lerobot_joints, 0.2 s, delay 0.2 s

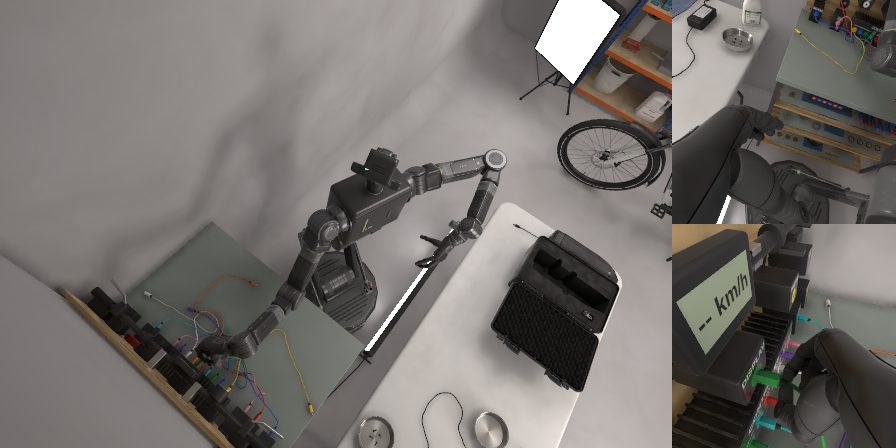R joints 21 33 58 83 -43 -91 95, 170 -801 158, 19 -52 -83, -94 -33 0, 0, tips 16 41 105, 19 50 107, 7 45 63, -10 43 56, -22 42 51. L joints -54 109 47 133 132 -44 16, 234 137 258, -63 -41 -66, -71 65 26, 96, tips 15 12 123, 21 -106 124, 4 -106 125, -13 -107 122, -28 -104 102. Torso joints 394. Base. Camera 539 -696 1720, -35 35 -87, 53 84 13
{"right_j1.pos": 21.3, "right_j2.pos": 32.5, "right_j3.pos": 58.2, "right_j4.pos": 83.0, "right_j5.pos": -42.7, "right_j6.pos": -91.1, "right_j7.pos": 94.9, "right_grip.pos": 0, "right_thumb_x.pos": 15.7, "right_thumb_y.pos": 40.5, "right_thumb_z.pos": 105.4, "right_index_x.pos": 19.5, "right_index_y.pos": 49.9, "right_index_z.pos": 106.8, "right_middle_x.pos": 6.7, "right_middle_y.pos": 44.9, "right_middle_z.pos": 62.9, "right_ring_x.pos": -10.1, "right_ring_y.pos": 43.3, "right_ring_z.pos": 55.7, "right_little_x.pos": -21.8, "right_little_y.pos": 42.1, "right_little_z.pos": 51.2, "left_j1.pos": -54.0, "left_j2.pos": 108.9, "left_j3.pos": 47.3, "left_j4.pos": 133.2, "left_j5.pos": 132.3, "left_j6.pos": -44.4, "left_j7.pos": 15.9, "left_grip.pos": 100, "left_thumb_x.pos": 15.0, "left_thumb_y.pos": 12.0, "left_thumb_z.pos": 123.1, "left_index_x.pos": 21.1, "left_index_y.pos": -105.7, "left_index_z.pos": 124.2, "left_middle_x.pos": 4.0, "left_middle_y.pos": -106.2, "left_middle_z.pos": 125.3, "left_ring_x.pos": -12.5, "left_ring_y.pos": -106.9, "left_ring_z.pos": 121.5, "left_little_x.pos": -28.1, "left_little_y.pos": -104.4, "left_little_z.pos": 102.2, "t1.pos": 393.7, "forward.pos": 0.0, "left.pos": 0.0, "turn_left.pos": 0.0}

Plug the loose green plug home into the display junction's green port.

{"right_j1.pos": 19.8, "right_j2.pos": 31.9, "right_j3.pos": 58.2, "right_j4.pos": 85.6, "right_j5.pos": -41.7, "right_j6.pos": -91.7, "right_j7.pos": 94.6, "right_grip.pos": 7, "right_thumb_x.pos": 17.8, "right_thumb_y.pos": 29.5, "right_thumb_z.pos": 108.0, "right_index_x.pos": 17.4, "right_index_y.pos": 63.9, "right_index_z.pos": 107.9, "right_middle_x.pos": 6.7, "right_middle_y.pos": 42.8, "right_middle_z.pos": 70.4, "right_ring_x.pos": -10.0, "right_ring_y.pos": 41.1, "right_ring_z.pos": 63.6, "right_little_x.pos": -21.5, "right_little_y.pos": 40.5, "right_little_z.pos": 56.3, "left_j1.pos": -54.2, "left_j2.pos": 108.3, "left_j3.pos": 47.0, "left_j4.pos": 133.3, "left_j5.pos": 132.0, "left_j6.pos": -44.6, "left_j7.pos": 15.6, "left_grip.pos": 100, "left_thumb_x.pos": 15.0, "left_thumb_y.pos": 12.0, "left_thumb_z.pos": 123.1, "left_index_x.pos": 21.1, "left_index_y.pos": -105.7, "left_index_z.pos": 124.2, "left_middle_x.pos": 4.0, "left_middle_y.pos": -106.2, "left_middle_z.pos": 125.3, "left_ring_x.pos": -12.5, "left_ring_y.pos": -106.9, "left_ring_z.pos": 121.5, "left_little_x.pos": -28.1, "left_little_y.pos": -104.4, "left_little_z.pos": 102.2, "t1.pos": 395.4, "forward.pos": 0.4, "left.pos": -0.9, "turn_left.pos": 0.1}
